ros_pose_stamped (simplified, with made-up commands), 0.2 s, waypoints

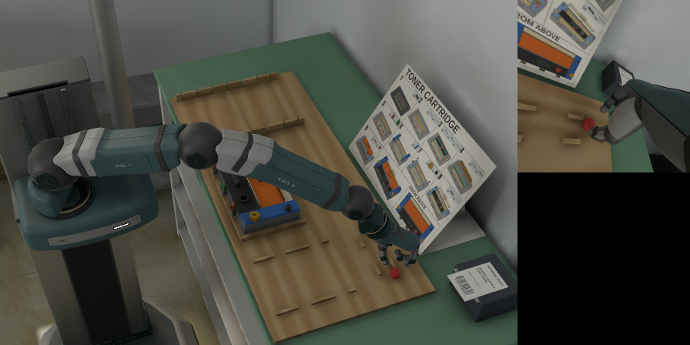R 396 699 70, 0 1 -100, 45 89 1, 20, tips 15 22 124, 15 71 126, 6 44 74. Base. Camera 1244 47 1386, -66 24 -71, 34 94 0
pose: {position: {x: 0.3964, y: 0.6988, z: 0.0697}, orientation: {x: 0.232, y: 0.973, z: 0.003, w: 0.001}}
gripper: {position: 0.0202}
thumb: {thumb_x: 0.0148, thumb_y: 0.0221, thumb_z: 0.1242}
index: {index_x: 0.0154, index_y: 0.0711, index_z: 0.1258}
middle: {middle_x: 0.0065, middle_y: 0.0435, middle_z: 0.0739}
base: {forward: 0.0000, left: 0.0000, turn_left: 0.000}

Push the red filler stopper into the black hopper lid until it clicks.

pose: {position: {x: 0.3977, y: 0.6996, z: 0.0444}, orientation: {x: 0.228, y: 0.974, z: -0.002, w: 0.000}}
gripper: {position: 0.0201}
thumb: {thumb_x: 0.0150, thumb_y: 0.0219, thumb_z: 0.1242}
index: {index_x: 0.0153, index_y: 0.0712, index_z: 0.1257}
middle: {middle_x: 0.0064, middle_y: 0.0433, middle_z: 0.0734}
